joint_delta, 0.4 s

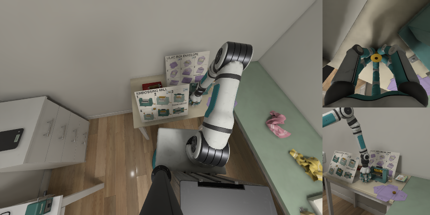R joints 10 54 109 0 18 78, 520 -85 15, 0 0 -100, 4 -100 0, 21, tips 0 -18 146, 19 -6 146, 11 15 146, -11 15 146, -18 -6 146. Torso joints 816. Base. Camera 5 190 921, 44 3 -90, 6 -100 0

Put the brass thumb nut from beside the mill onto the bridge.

R501492504500504499485t500511494i484505491m489485490r510487491l516504491 B500500500
